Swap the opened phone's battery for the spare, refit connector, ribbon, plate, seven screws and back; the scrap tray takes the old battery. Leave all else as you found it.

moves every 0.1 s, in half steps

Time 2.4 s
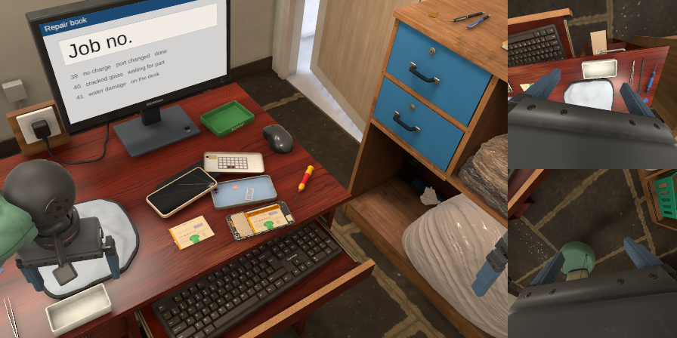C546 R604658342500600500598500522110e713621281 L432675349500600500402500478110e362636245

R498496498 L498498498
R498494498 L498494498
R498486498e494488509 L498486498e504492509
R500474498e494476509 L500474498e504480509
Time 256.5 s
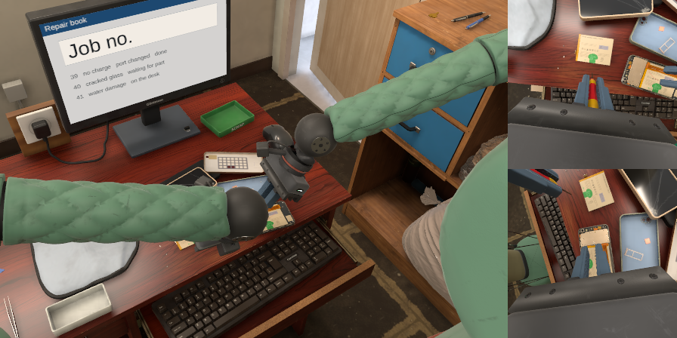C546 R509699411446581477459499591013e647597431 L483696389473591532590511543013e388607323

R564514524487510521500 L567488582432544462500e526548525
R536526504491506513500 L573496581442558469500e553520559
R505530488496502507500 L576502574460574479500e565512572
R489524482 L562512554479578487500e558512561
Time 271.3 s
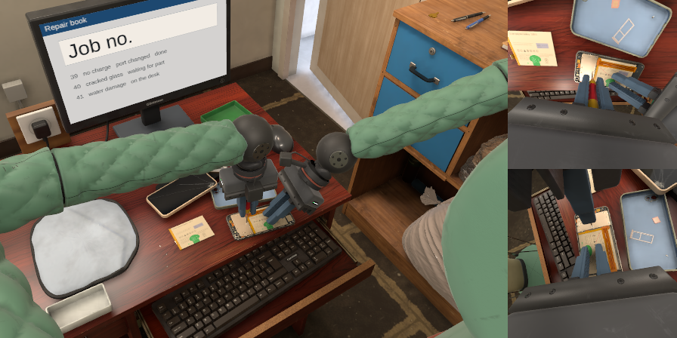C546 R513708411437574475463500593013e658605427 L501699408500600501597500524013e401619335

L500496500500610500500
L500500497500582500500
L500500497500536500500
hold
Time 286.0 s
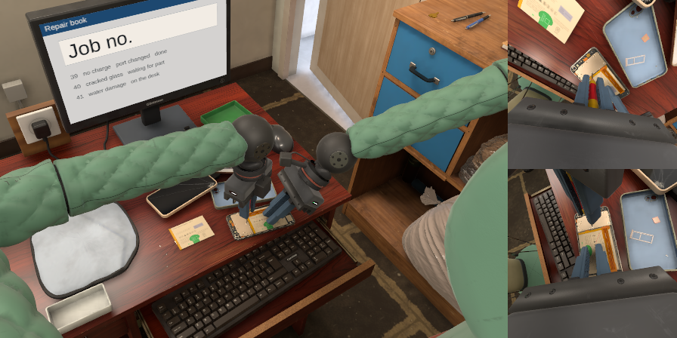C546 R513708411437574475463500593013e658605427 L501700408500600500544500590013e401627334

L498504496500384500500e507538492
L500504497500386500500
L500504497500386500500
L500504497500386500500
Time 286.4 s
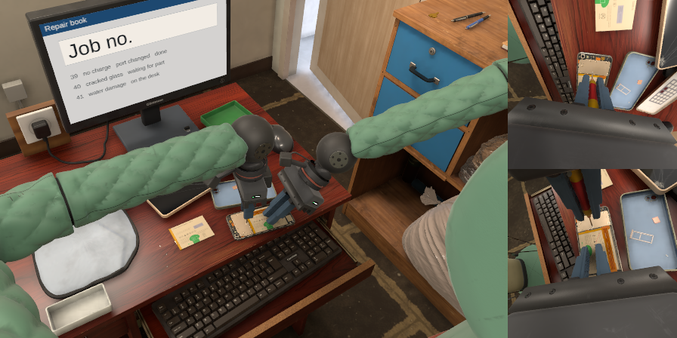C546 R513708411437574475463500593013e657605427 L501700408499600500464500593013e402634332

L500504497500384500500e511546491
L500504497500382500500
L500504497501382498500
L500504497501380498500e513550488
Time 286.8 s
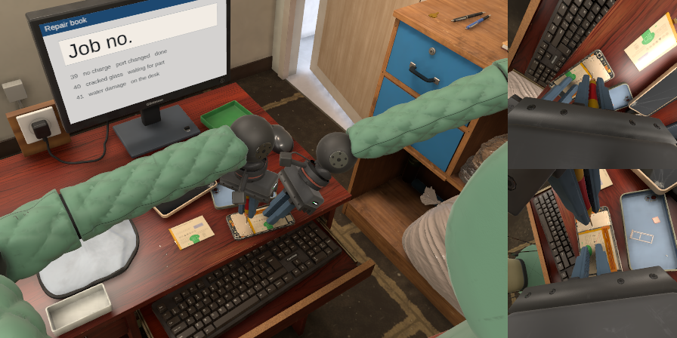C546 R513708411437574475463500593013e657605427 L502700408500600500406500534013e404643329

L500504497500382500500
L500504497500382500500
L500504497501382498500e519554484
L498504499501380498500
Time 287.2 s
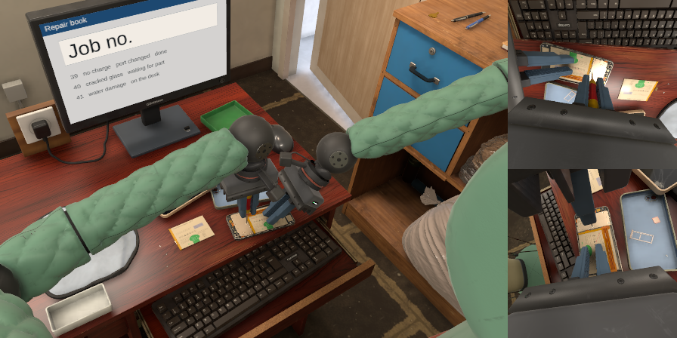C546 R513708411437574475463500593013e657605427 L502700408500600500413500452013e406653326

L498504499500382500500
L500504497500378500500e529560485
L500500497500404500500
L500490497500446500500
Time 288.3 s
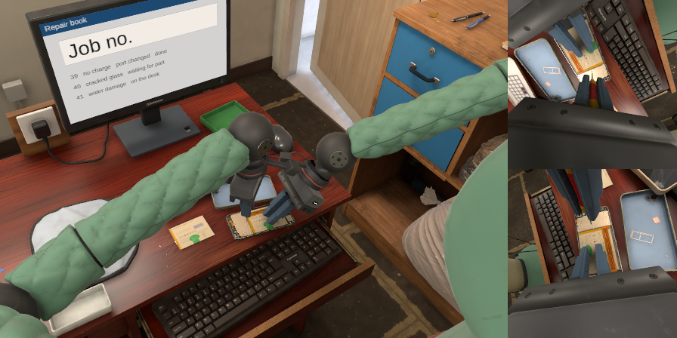C546 R513708411437574475463500593013e658605427 L502698408500600500472500404013e411664323

L498506499500508500500
L500504497500548500500
L500498497500592500500e481456516
L498496499501614498500
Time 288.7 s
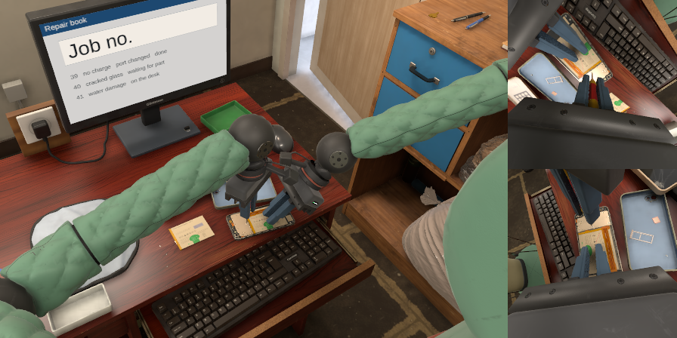C546 R513708411437574475463500593013e658605427 L502699408500600500441500419013e409660324

L497496497500616500500
L498498496500618500500e484448518
L500496497500618500500
L498496499500620500500
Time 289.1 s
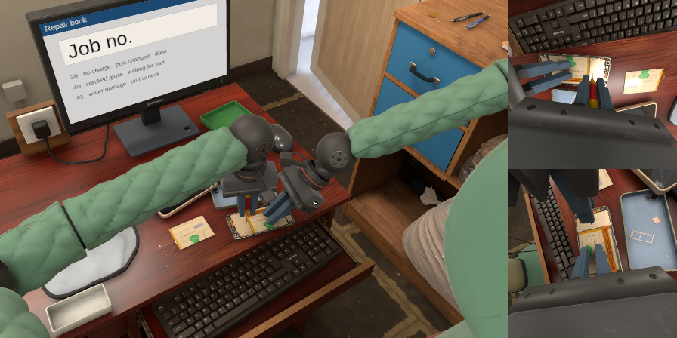C546 R513708411437574475463500593013e658605427 L501699408500600500400500491013e405649327

L498496499500620500500
L498498499500618500500e493456518
L500498497500618500500
L498496499500614500500
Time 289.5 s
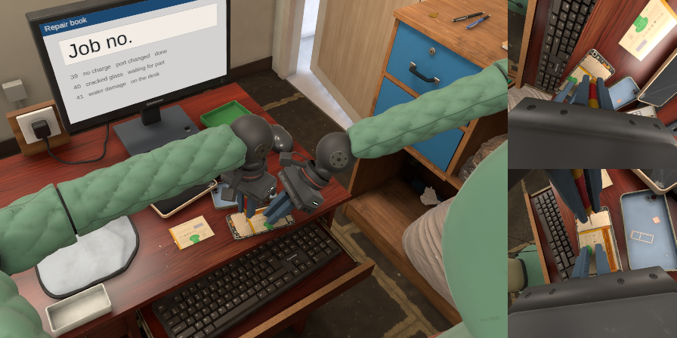C546 R513708411437574475463500593013e658605426 L501699408500600500422500563013e402639330

L500496497500612500500
L498496499500614500500e500460516
L500498497500614500500
L500496500500612500500
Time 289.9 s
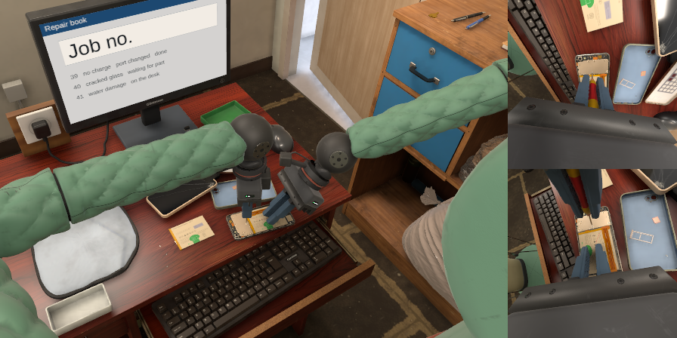C546 R513708411437574475463500593013e658605427 L501699408500600500503500600013e401631332

L501498498500612500500
L500496500501614498500
L500498497503612500500e501468511
L500496497503610500500
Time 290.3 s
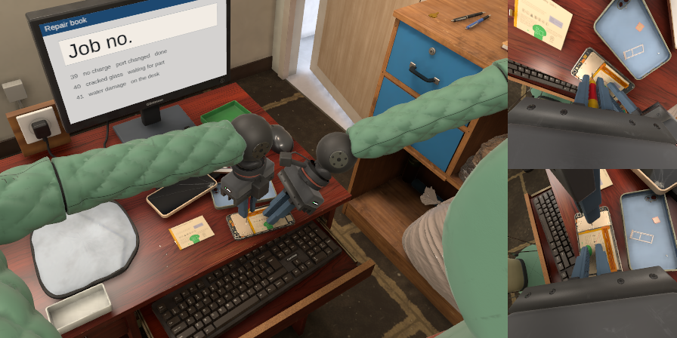C546 R513708411437574475463500593013e658605426 L501699408500600501576499565013e401624334

L500496497500612500500
L501498498500612500500
L500498497500612500500
L498496499500590500500e505480510
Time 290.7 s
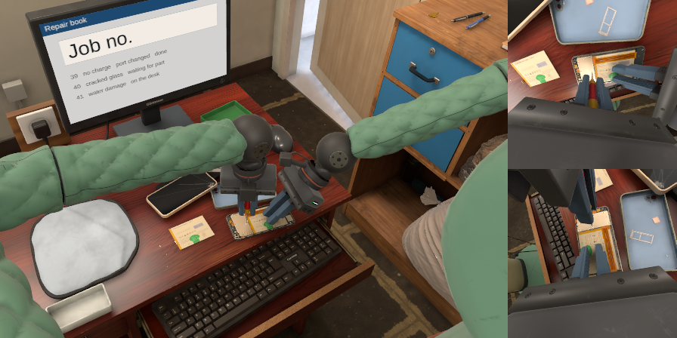C546 R513708411437574475463500593013e658605426 L501699408501600500599499489013e401619335

L498498499500546500500
L500500497502516501500
L500500497
L501500498
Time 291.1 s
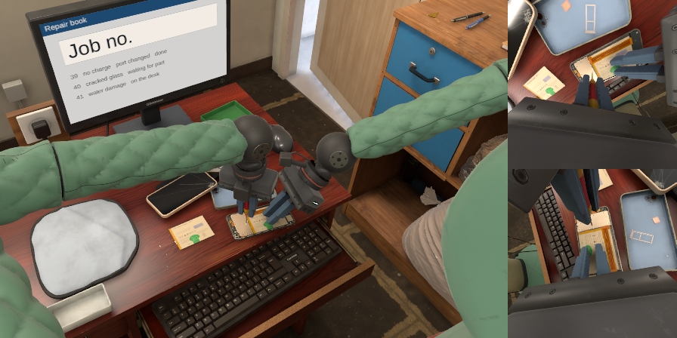C546 R513708411437574475463500593013e658605426 L501700408500600501595500468013e401616336

hold
L500500497
hold
hold
hold
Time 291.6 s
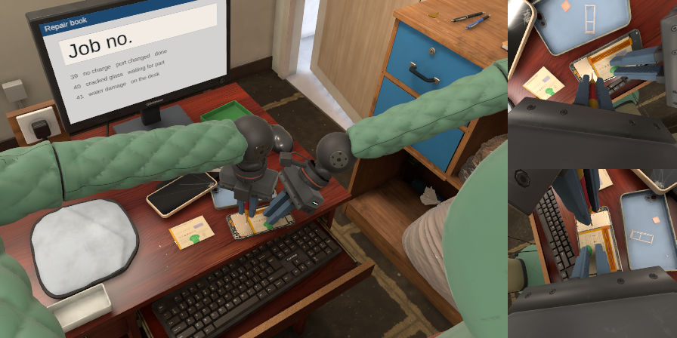C546 R513708411437574475463500593013e658605426 L502700408500600501595500468013e401617336

L498502499499454502500
L498504499500408500500
L497504497500388500500e504534495
L497504497500386500500
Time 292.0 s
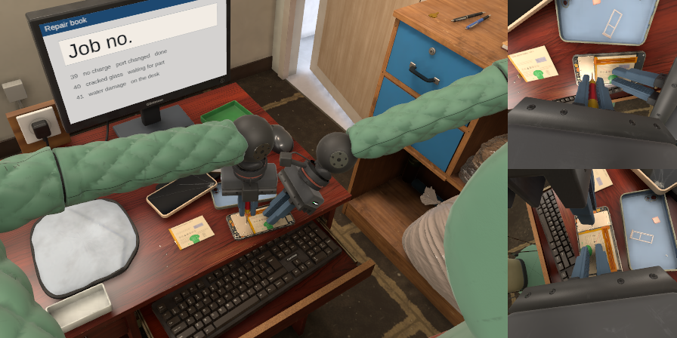C546 R513708411437574475463500593013e658605427 L502700408500600501600500509013e401620335

L497504497500384500500
L497504497500384500500
L497504497500388500500e507536495
L500504497500386500500
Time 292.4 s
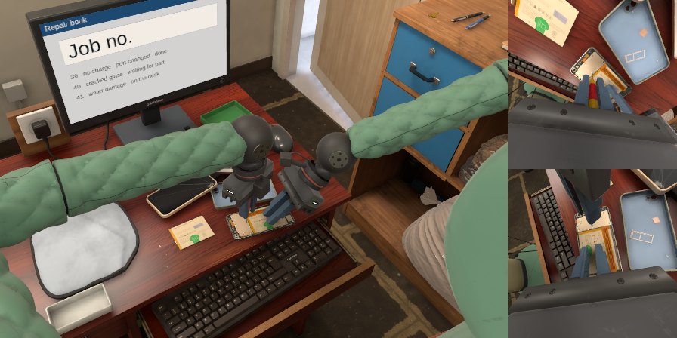C546 R513708411437574475463500593013e658605427 L501700408500600500552500585013e401627333

L500504497500388503500
L500504497500386500500
L497504497500384500500
L497504497500388500500e509540492
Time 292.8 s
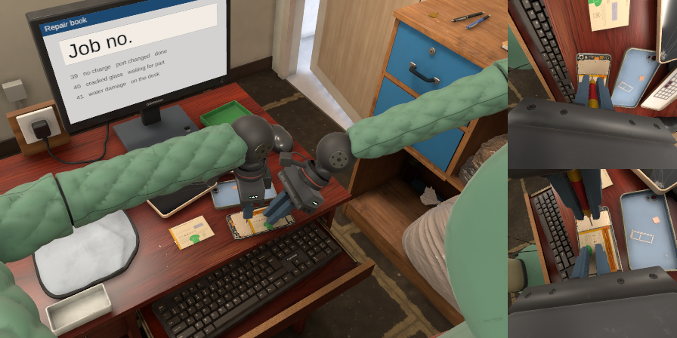C546 R513708411437574475463500593013e658605427 L501700408500600500483500598013e402635331

L498504496500386500500
L500504497500384500500
L500504497500382500500
L500504497500378500500e515548489
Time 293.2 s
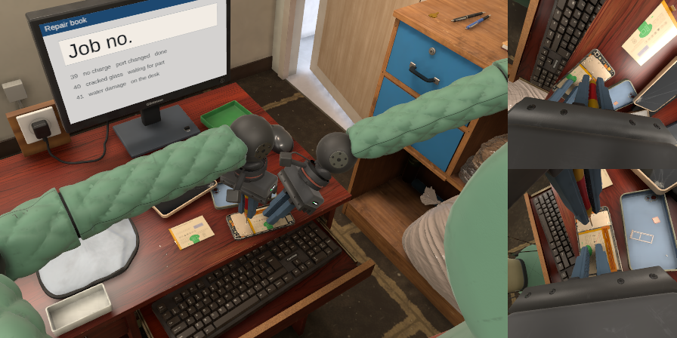C546 R513708411437574475463500593013e658605427 L502700408500600500411500545013e404644329

L500504497500380500500
L500504497500382500500
L500504497500378500500
L498504499501380498500e522556484
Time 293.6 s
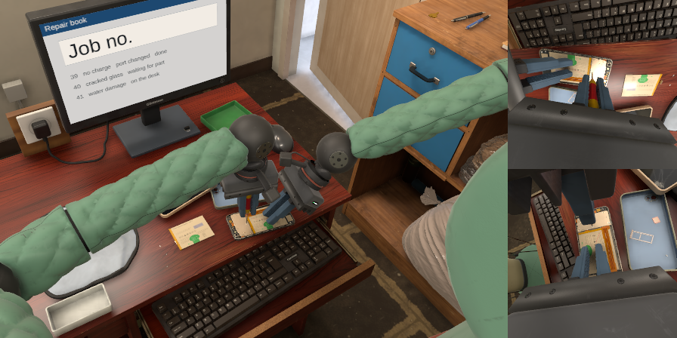C546 R513708411437574475463500593013e657605427 L502700408500600500404500471013e407654326

L498504499501380498500
L498504499500380500500
L500500497500402500500e525546490
L500490497500446500500
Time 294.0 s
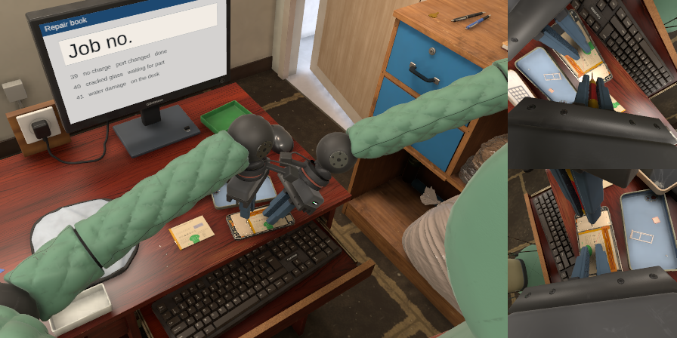C546 R513708411437574475463500593013e658605427 L502700408500600500465500406013e411664323

L500484497
hold
L500494497
hold
hold
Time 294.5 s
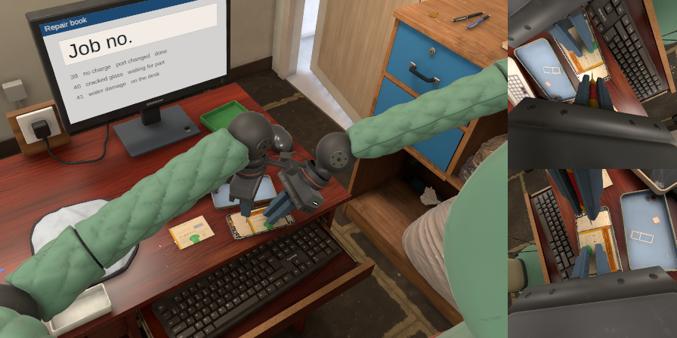C546 R513708411437574475463500593013e658605427 L502698408500600500472500404013e412665323

hold
L497494497502524501500
L495490496502550501500
L491486492500578500500
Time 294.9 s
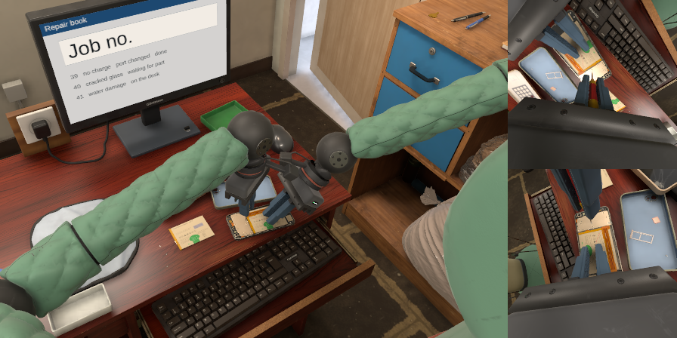C546 R513708411437574475463500593013e658605427 L501697408500600500455500411013e410662323

L486484488498598499500e471450506
L480486483500610500500e463442503
L473488479500614500500e461444496
L466490476500612500500e461450487
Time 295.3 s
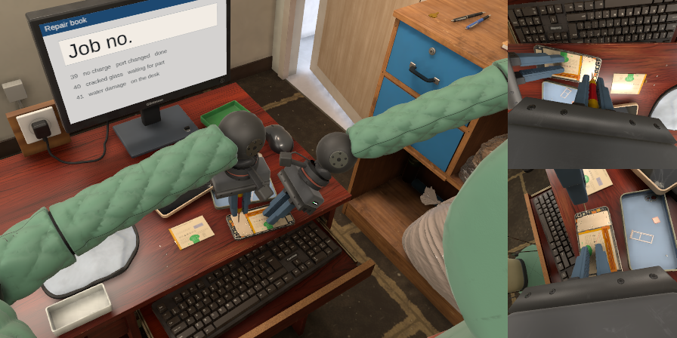C546 R513708411437574475463500593013e658605427 L496695405500600500403500476013e402651323

R501506496 L464490474498608499500e462456483
R501494496 L460494470500610500500e460456479
R502480494500500497487 L457496468499610502500e460456476
R501462496501498496500 L455494466500610500500e461458472
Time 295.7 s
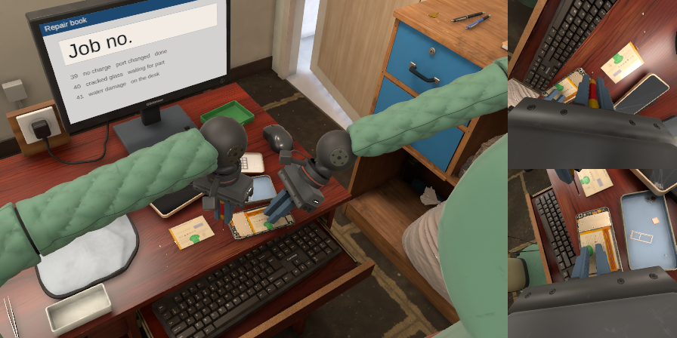C546 R514706411438574475463500593009e658604426 L488694399500600500416500554013e393641318

R500454494504498493500 L453496465500612500500e462462467
R481468486508496488500 L455500464500608500500e465464467
R459486478510494485500 L452502467500608500500e466462468
R443498474510492482500 L454504468500608500500
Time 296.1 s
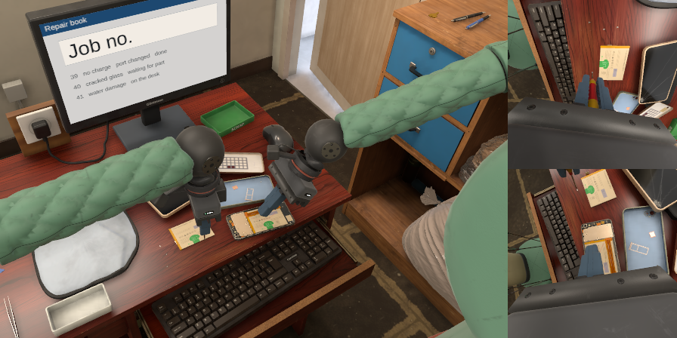C546 R508700408446581477460499591000e652599429 L478695392500600500479500598013e384632310

R441502473511492481500 L454506468502608504500
R443500472511492481500e389482536 L463506463514598520500
R445498471510492482500 L473506458530588539500
R450496473509492484500 L481510457541572554500
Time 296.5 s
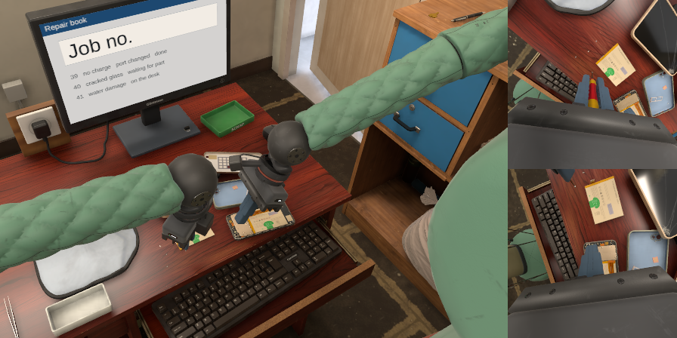C546 R496701403459589480454498589000e631595437 L470697384484597518547491588013e378625303

R453496475510494485500e398482520 L490512462546554560500
R455498479510494485500 L493518468547538562500
R454500479510494485500 L494520474549530566500
R457502479507494485500 L495524475550522564500
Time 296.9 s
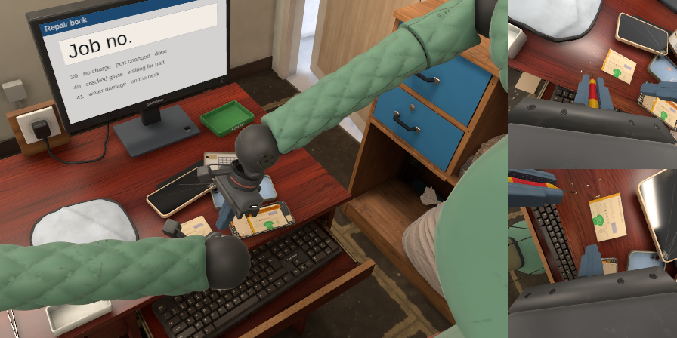C546 R486701398469594485450497586000e612591440 L469701378455569556574493567013e380624307

R451498477507494485500 L498524477545516558500
R449496477509492484500e391484501 L499524483536510544500e538526548
R444496473511492481500 L499518489525506529500
R441496473511492481500 L500506494
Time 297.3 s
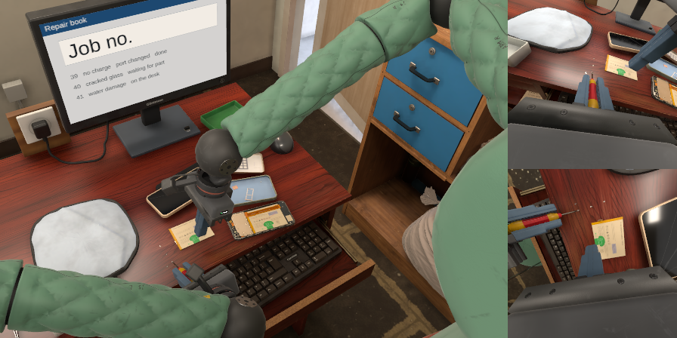C546 R477701395480597489445498584000e590586440 L468706375444541572579500561013e388629316

R443498472513492482500
R444496473512492484500e387490481
R445500471510492482500e383492476
R450504472510492482500
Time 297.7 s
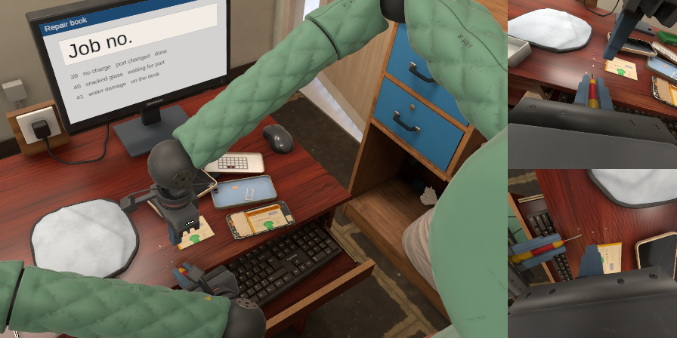C546 R463702388496600497440500580000e567583437 L468706375444540572579500561013e388630317

R468516473508494488500
R492526475505498494500
R510528482
R512520486
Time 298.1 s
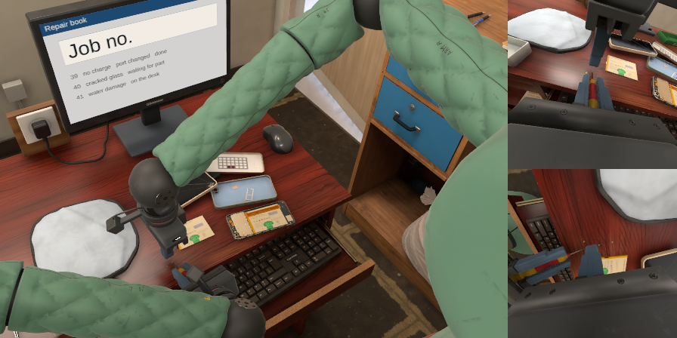C546 R461707384500600500438500579000e556585434 L468706375444540572579500561013e388630317

R509512492
hold
hold
hold
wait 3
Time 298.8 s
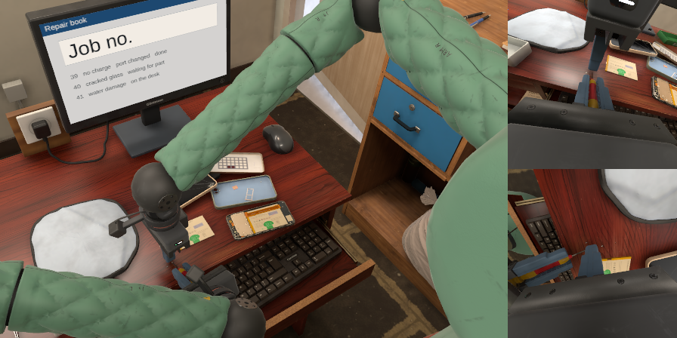C546 R462708383500600500438500579000e556586434 L468706375444540572579500561013e388630317

R504498501 L503498500
L504500501
R504498501
hold
